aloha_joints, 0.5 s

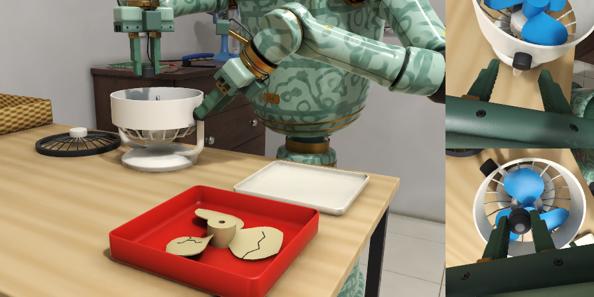R joints 87 4 -66 78 126 -141 -143, 509 3 943, -1 -1 -100, -100 8 1, 28. L joints 36 49 -31 122 95 -78 1, 456 147 876, 29 -65 -70, -92 -40 0, 54. Torso joints 249. Base. Camera 969 819 1031, -61 -75 -27, -78 63 0
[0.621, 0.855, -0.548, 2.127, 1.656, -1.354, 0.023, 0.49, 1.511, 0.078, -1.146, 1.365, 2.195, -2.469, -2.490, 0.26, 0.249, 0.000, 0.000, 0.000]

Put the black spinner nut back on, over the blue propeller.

[0.624, 0.857, -0.549, 2.132, 1.655, -1.357, 0.032, 0.49, 1.400, -0.003, -1.089, 1.341, 2.081, -2.507, -2.656, 0.18, 0.248, 0.000, 0.000, 0.000]
